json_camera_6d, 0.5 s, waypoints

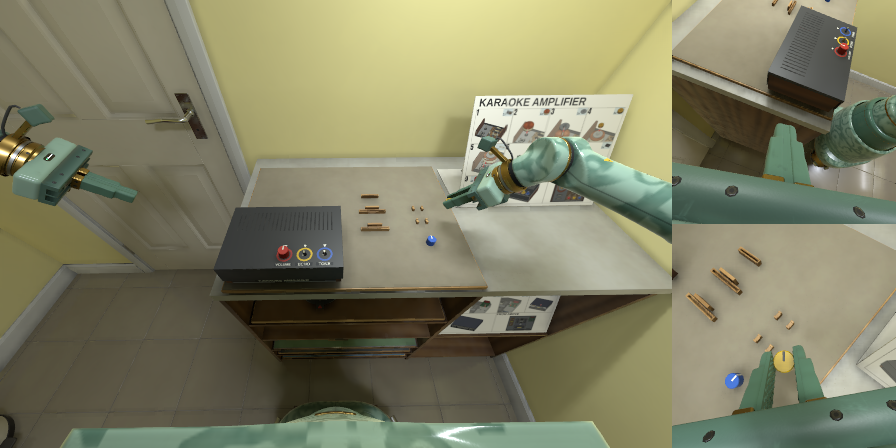R 295 -60 591, -46 26 85, 60 -61 51, 21. L -408 -57 452, 70 35 63, 19 75 -63, 0. Base. Head -1 50. Camera 1359, 0 -65 -76
{"right": {"position": [0.295, -0.060, 0.591], "rotation": [-0.653, -0.748, -0.119, 0.604, -0.609, 0.515], "gripper": 0.021}, "left": {"position": [-0.408, -0.057, 0.452], "rotation": [0.693, -0.560, -0.454, 0.190, 0.749, -0.635], "gripper": 0.000}, "base": [0.000, 0.000, 0.000], "head": [-0.011, 0.869]}

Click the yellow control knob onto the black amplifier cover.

{"right": {"position": [0.189, -0.054, 0.526], "rotation": [-0.538, -0.842, -0.032, 0.757, -0.500, 0.421], "gripper": 0.000}, "left": {"position": [-0.408, -0.057, 0.452], "rotation": [0.693, -0.560, -0.453, 0.190, 0.749, -0.635], "gripper": 0.000}, "base": [0.000, 0.000, 0.000], "head": [-0.013, 0.870]}
